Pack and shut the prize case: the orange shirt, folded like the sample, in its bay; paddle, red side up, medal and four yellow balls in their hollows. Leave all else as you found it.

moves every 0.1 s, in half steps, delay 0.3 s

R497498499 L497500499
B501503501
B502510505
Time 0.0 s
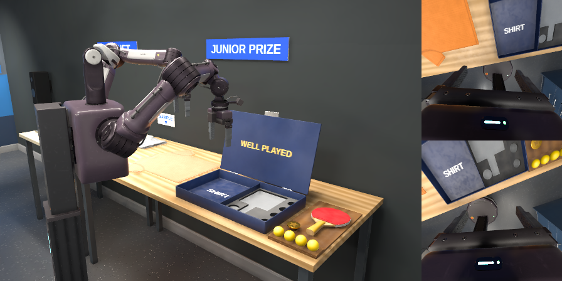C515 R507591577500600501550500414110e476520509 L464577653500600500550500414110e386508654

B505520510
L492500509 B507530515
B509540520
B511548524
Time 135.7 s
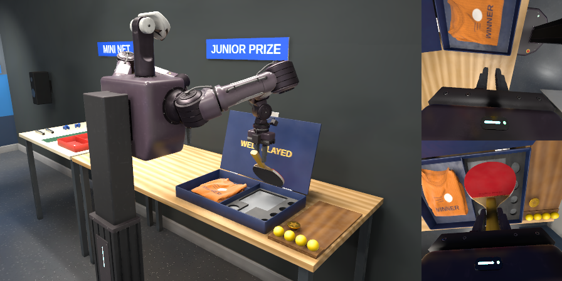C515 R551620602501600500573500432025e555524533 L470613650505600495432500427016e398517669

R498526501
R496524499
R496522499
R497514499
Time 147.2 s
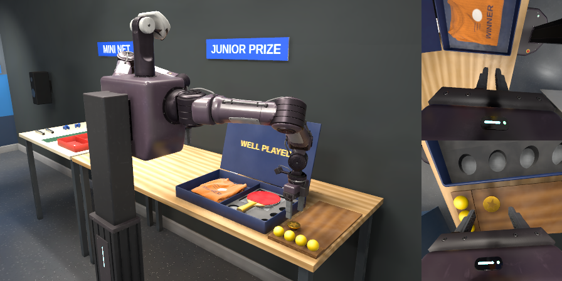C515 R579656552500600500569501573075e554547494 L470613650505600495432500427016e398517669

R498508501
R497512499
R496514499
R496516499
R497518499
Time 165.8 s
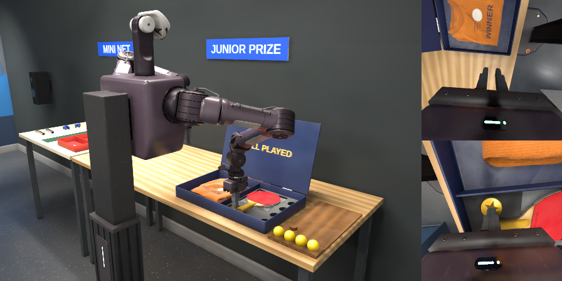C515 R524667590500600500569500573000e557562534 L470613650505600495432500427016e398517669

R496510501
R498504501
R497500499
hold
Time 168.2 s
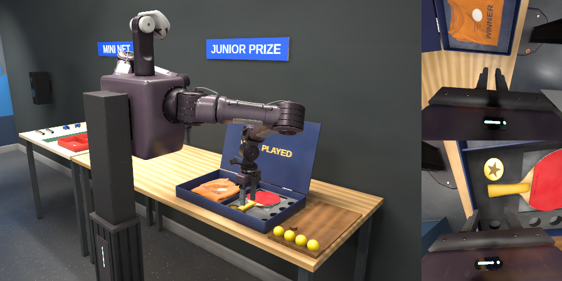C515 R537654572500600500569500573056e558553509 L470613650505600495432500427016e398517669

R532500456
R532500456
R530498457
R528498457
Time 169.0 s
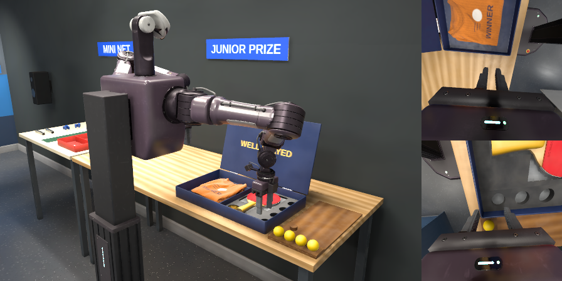C515 R552654553500600500569500573056e551551487 L470613650505600495432500427016e398517669

R525508460
R525516460
R519522469
R513524477
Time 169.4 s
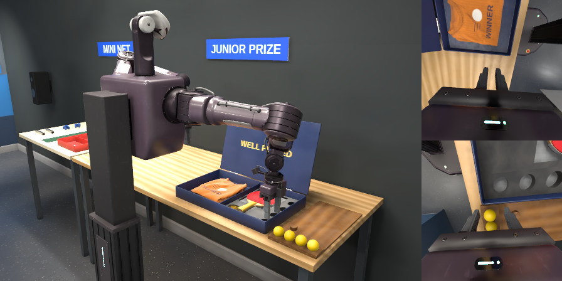C515 R558655545500600500569500573056e547550481 L470613650505600495432500427016e398517669

R506526486
R503528495
R500528500
R497528499
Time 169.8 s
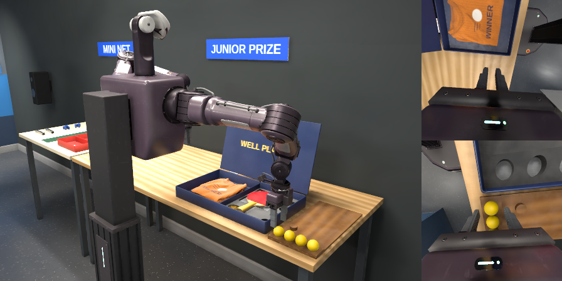C515 R561661539499600500569500573056e545550479 L470613650505600495432500427016e398517669

R499528498e512504517
R497526499e513502521
R500514500
hold
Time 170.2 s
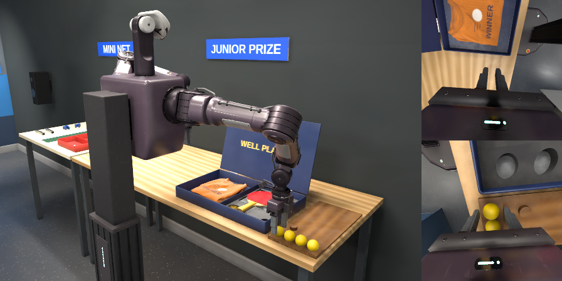C515 R561668539499600500569500573056e547552482 L470613650505600495432500427016e398517669

hold
hold
hold
hold
R496496501
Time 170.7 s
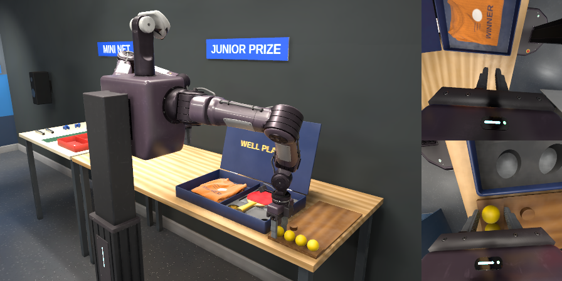C515 R562670539500600500569500573056e548552484 L470613650505600495432500427016e398517669

R494496502
hold
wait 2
R497500499500500500497
hold
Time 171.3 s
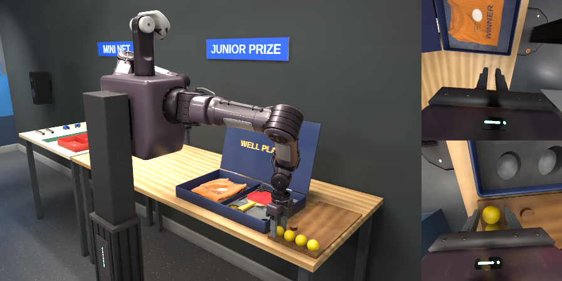C515 R561669539500600500569500573056e548552483 L470613650505600495432500427016e398517669

hold
hold
hold
R498496501499500498497
hold
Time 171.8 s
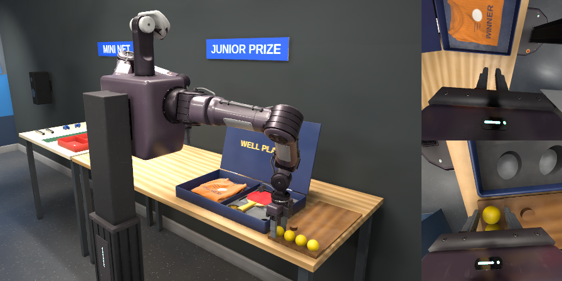C515 R561670539500600500569500573053e548552484 L470613650505600495432500427016e398517669

R498498501500500500497
hold
R497498499500500500497
R497498499
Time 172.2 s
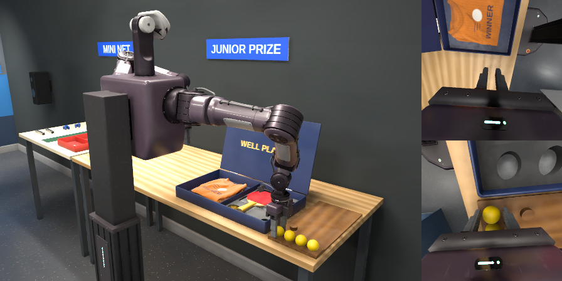C515 R561669539500600500569500573047e548552484 L470613650505600495432500427016e398517669

R497498499500500500497
hold
R498498501500500500497
hold
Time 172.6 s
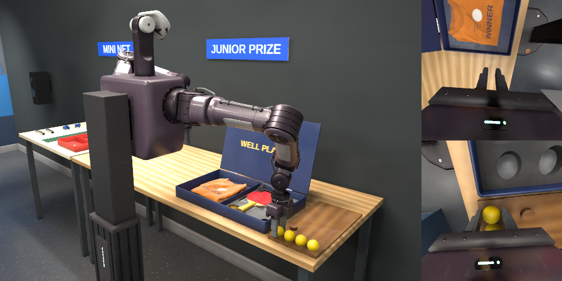C515 R561669539500600500569500573041e548552484 L470613650505600495432500427016e398517669

R498498501500500500497
hold
R497498499501500497497
R497498499501500497497
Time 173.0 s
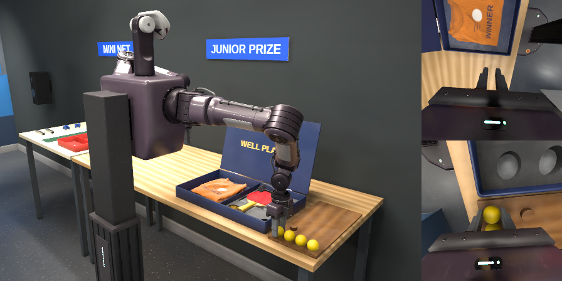C515 R561669539500600500569500573038e548552484 L470613650505600495432500427016e398517669

R497498499500500500497
R498498501500500500497
R498498501500500500497
R497498499500500500497
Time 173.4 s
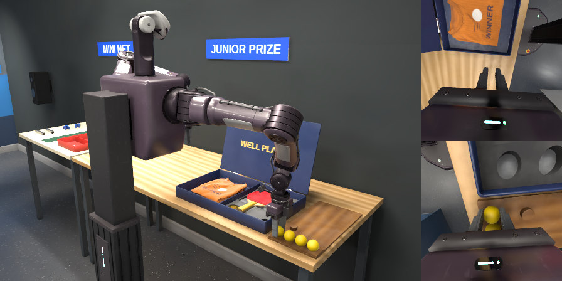C515 R561669539500600500569500573035e548552483 L470613650505600495432500427016e398517669

R497498499500500500497
hold
R498498501500500500504
hold
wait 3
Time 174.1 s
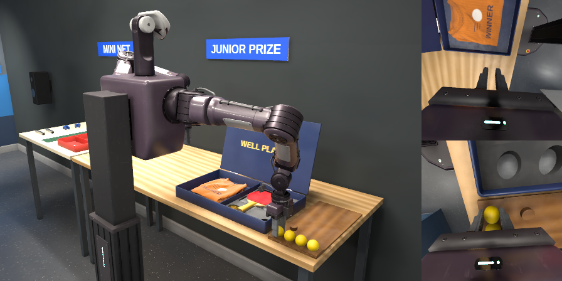C515 R561669539500600500569500573034e548552483 L470613650505600495432500427016e398517669

hold
hold
R497486499500500500497
R497472499500500500509
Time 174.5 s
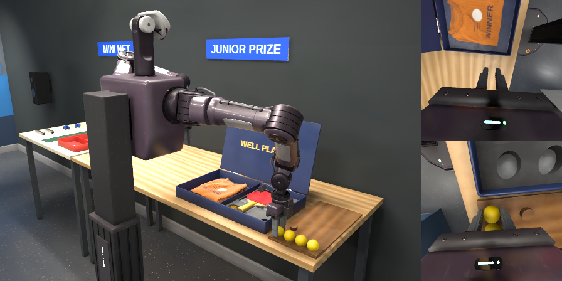C515 R561669539500600500569500573038e548552483 L470613650505600495432500427016e398517669

R498464501
R496464499
R497464503499500498490
R498466507
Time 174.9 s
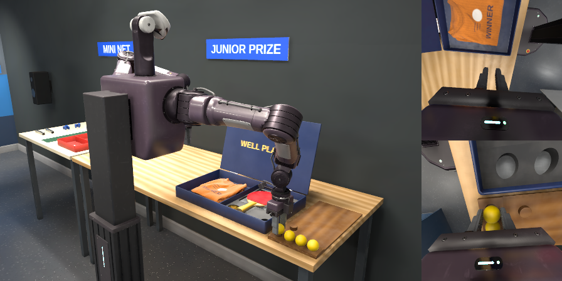C515 R561665539500600500569500573038e547551481 L470613650505600495432500427016e398517669

R502468518502500499500
R504468530504500499500
R503474537501500497500
R505482541503500497503
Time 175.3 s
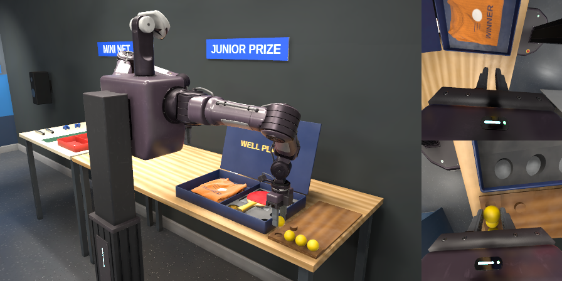C515 R562657541501600501569499573037e545550479 L470613650505600495432500427016e398517669

R507490542503500497500
R509496541503500497500
R511498541503500497500
R512498542505500496500
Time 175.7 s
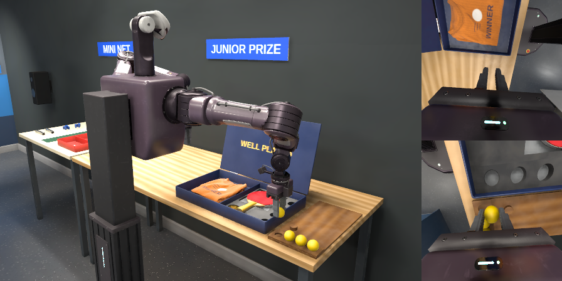C515 R563653550503600503569496573033e548549483 L470613650505600495432500427016e398517669

R512498544504500494500
R513498546503500495500
R515498548503500497500e520494544
R516498549505500496500e517496545
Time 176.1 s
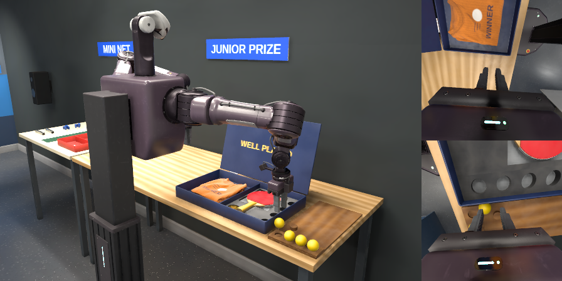C515 R567653559506600506568492572037e552550490 L470613650505600495432500427016e398517669

R518496549505500496500
R517498547503500497500
R520498548504500494500
R519498546504500494500
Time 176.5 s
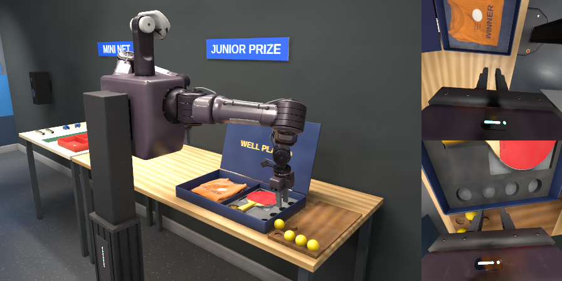C515 R571653570508599509568488572037e555550499 L470613650505600495432500427016e398517669

R519498544505500496500
R520498544505500496500
R522498541
R521498539503500497500
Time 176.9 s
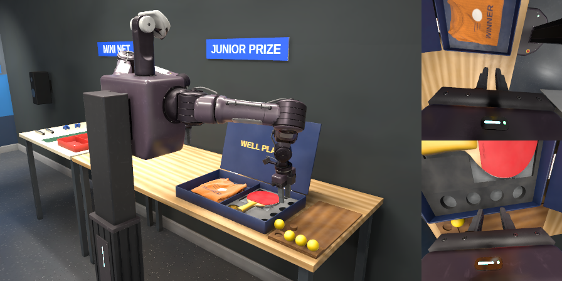C515 R576653581511599512568484572037e558551507 L470613650505600495432500427016e398517669

R521502539503500497500
R524506541503500497500
R523512539503500497500e503504547
R522516535
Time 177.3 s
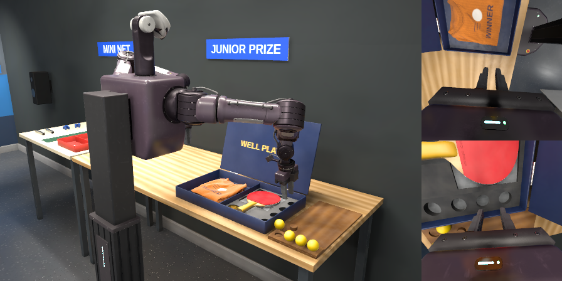C515 R581654590513598514568481571037e559552515 L470613650505600495432500427016e398517669

R519518527503500497500
R512520519
R507522508501500497500
R504524505
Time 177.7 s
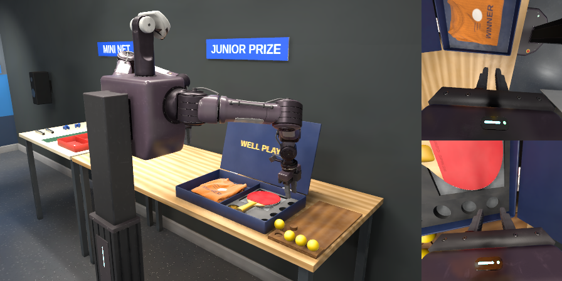C515 R586658598515598516567478571037e559554523 L470613650505600495432500427016e398517669

R501530502
R498528501
R497516499
R499504498
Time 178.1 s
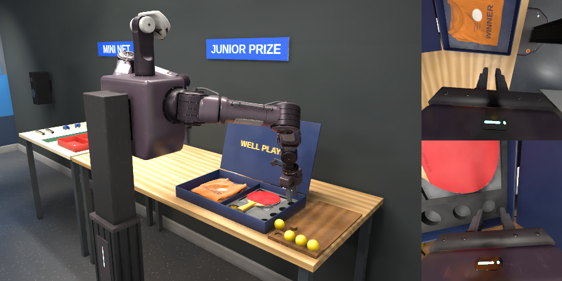C515 R588664600515597516567478571037e559557527 L470613650505600495432500427016e398517669

hold
hold
R497480497
R494464494
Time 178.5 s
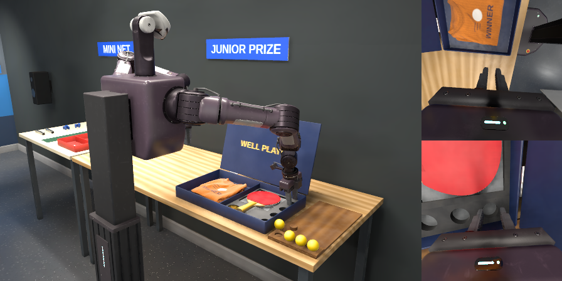C515 R588666600516597516567477571037e558558527 L470613650505600495432500427016e398517669

R493460490
R487464487500500500521
R482468478497500503500
R480472471
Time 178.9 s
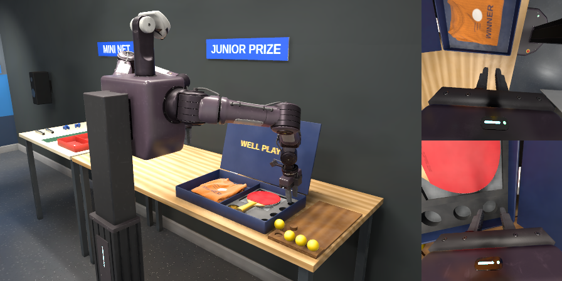C515 R587660599516597517567477571037e559556524 L470613650505600495432500427016e398517669

R475478462497500503500
R473482454495500504500
R473490454495500504500e498490475
R474496454496500506500e498488473
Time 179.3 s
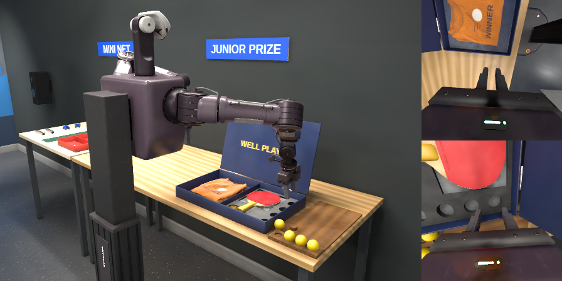C515 R583655593514598515567480571058e559553517 L470613650505600495432500427016e398517669

R476498451496500506500
R477500449494500506500
R478500446493500504500
R478498446493500504500
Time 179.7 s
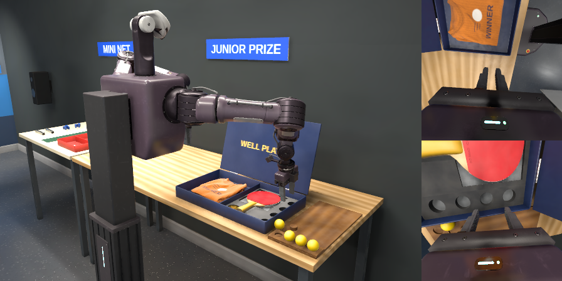C515 R578653582510599511568485572058e558550509 L470613650505600495432500427016e398517669

R479498448496500506500
R479500448496500506500
R480500450493500504500
R481500454495500504500
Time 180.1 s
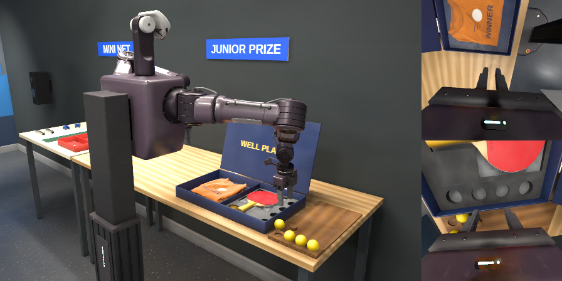C515 R573653571506600507568491572058e556550501 L470613650505600495432500427016e398517669

R480500458495500504500
R479502461495500504500
R480508464497500503500
R481516468497500503500
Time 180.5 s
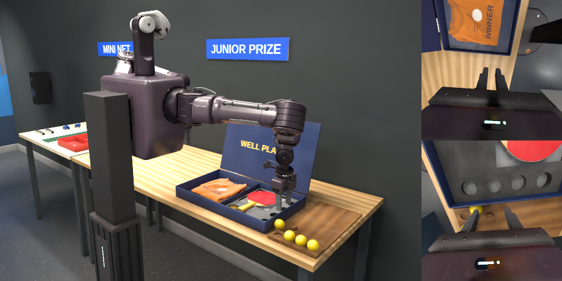C515 R569654561503600503569496572058e554550494 L470613650505600495432500427016e398517669

R483516474497500503500
R487514479
R490508489
R494502496
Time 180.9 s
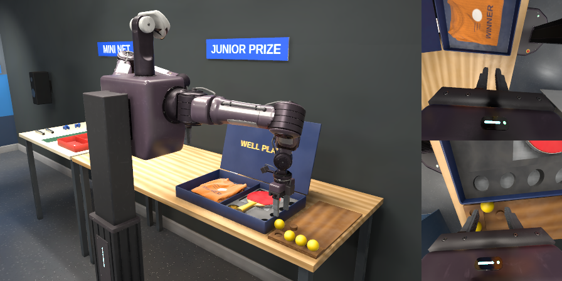C515 R565657554501600500569499573058e552550490 L470613650505600495432500427016e398517669

hold
hold
R498504501
R498512501
R497518499
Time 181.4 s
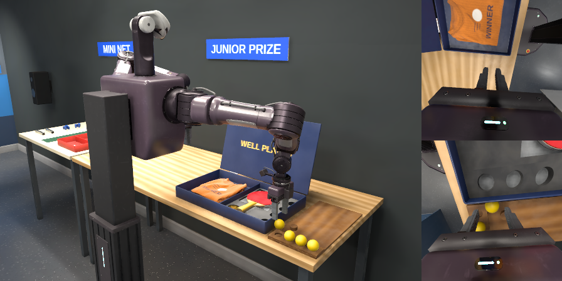C515 R564658552500600500569500573058e551551489 L470613650505600495432500427016e398517669

R497522499
R497524499
R498524501500500500500
R497522499e509500520
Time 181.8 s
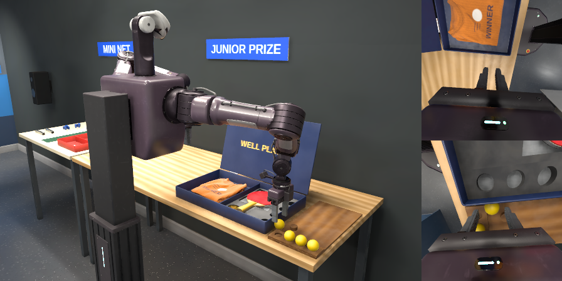C515 R564662552500600500569500573058e552552491 L470613650505600495432500427016e398517669

R498520501e507500517
R498518501
R497516499
hold
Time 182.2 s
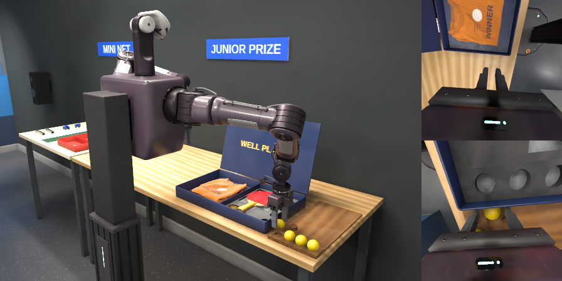C515 R565668552500600500569500573058e553553494 L470613650505600495432500427016e398517669

R497500499
hold
hold
R498498501500500500497
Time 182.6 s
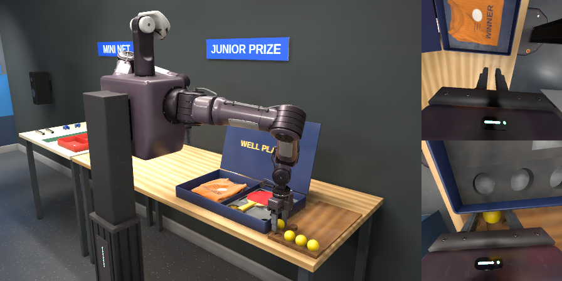C515 R564670552500600500569500573058e554554495 L470613650505600495432500427016e398517669

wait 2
R497498499
R497498499500500500497
hold
R497498499500500500497
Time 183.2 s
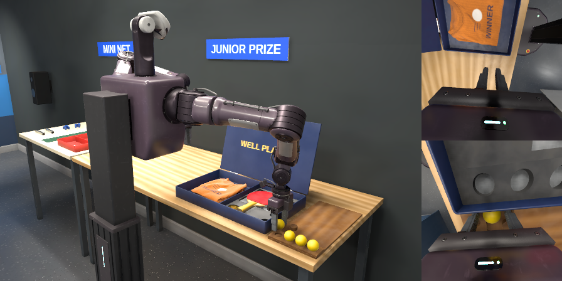C515 R565670552500600500569500573055e554554495 L470613650505600495432500427016e398517669

hold
R498498501500500500497
hold
R498498501500500500497
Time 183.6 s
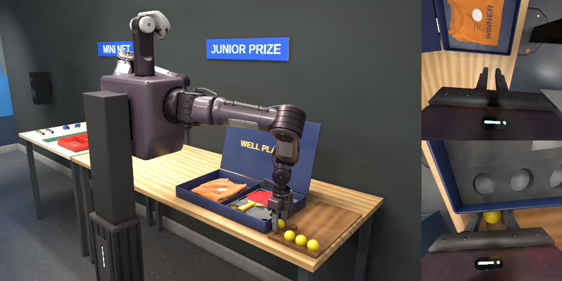C515 R564670552500600500569500573049e554554495 L470613650505600495432500427016e398517669

hold
R497498499500500500497
hold
R497498499499500498497
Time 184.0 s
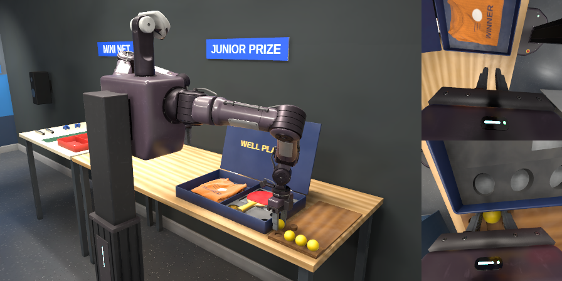C515 R565670552500600500569500573043e554554495 L470613650505600495432500427016e398517669

hold
R498498501500500500497
hold
R497498499500500500497
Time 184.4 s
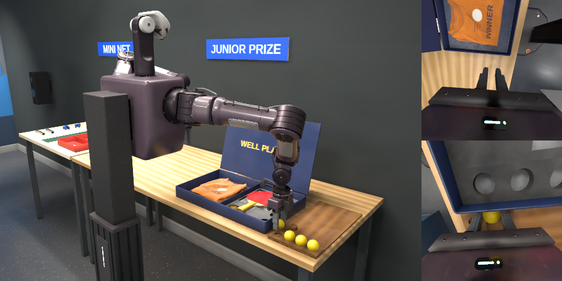C515 R564670552500600500569500573038e554554495 L470613650505600495432500427016e398517669

R497498499
hold
R498498501502500499497
R498490501
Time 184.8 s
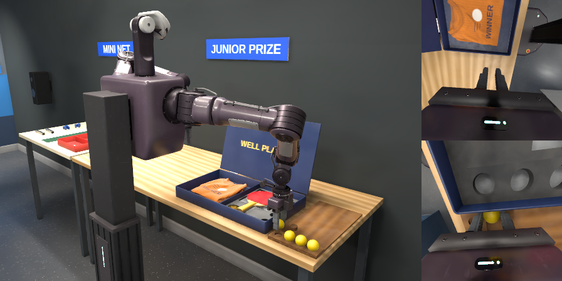C515 R564670552500600500569500573036e554554495 L470613650505600495432500427016e398517669

R497482499
R499476498
R499474498
R497476499
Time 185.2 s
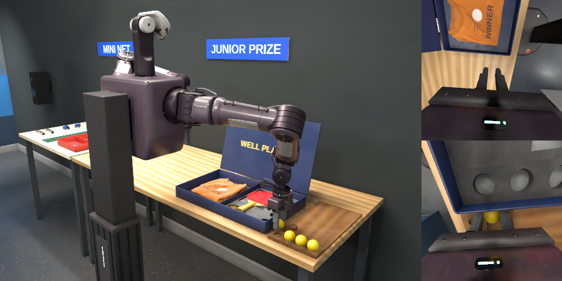C515 R565669552500600501569500573035e553553493 L470613650505600495432500427016e398517669

R497480499
R497488499
hold
R498498501
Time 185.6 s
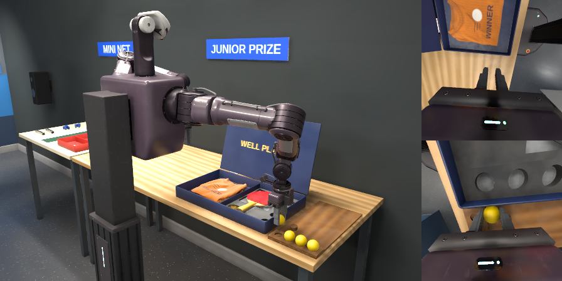C515 R565664552500600501569500573035e552552491 L470613650505600495432500427016e398517669

hold
R498496501
R501484504
R504472511
R506470517
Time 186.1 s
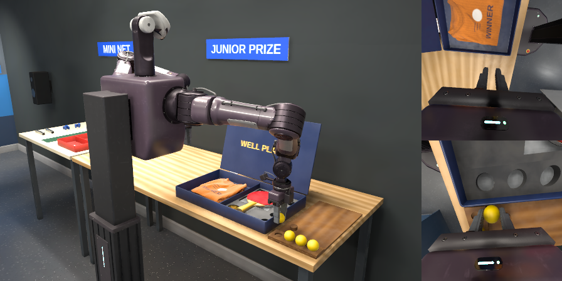C515 R565663552500600500569500573035e552552491 L470613650505600495432500427016e398517669

R507474521499500498500
R511476528501500497500
R510480532505500496500
R512486536504500494500
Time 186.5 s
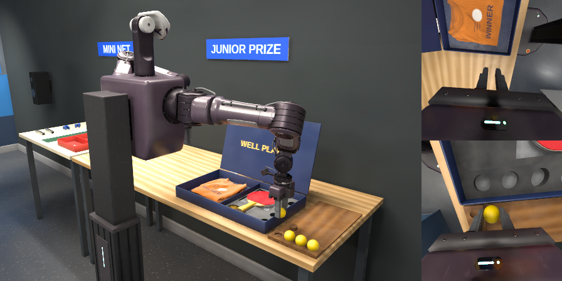C515 R566657555501600501569499573035e553550492 L470613650505600495432500427016e398517669

R511490541504500494500
R512494544505500496500
R514498544505500496500
R514500544506500494500
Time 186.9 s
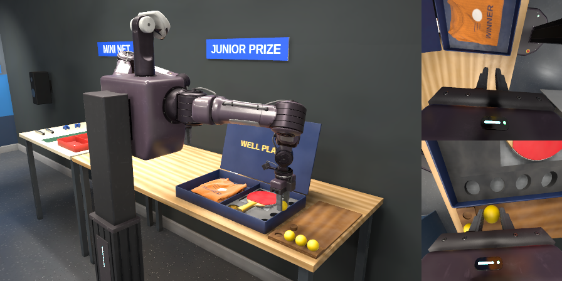C515 R570654564504600504569495573035e555550496 L470613650505600495432500427016e398517669

R515498546506500494500e510498539
R515498548506500494500
R518498549506500494500
R517502547504500494500
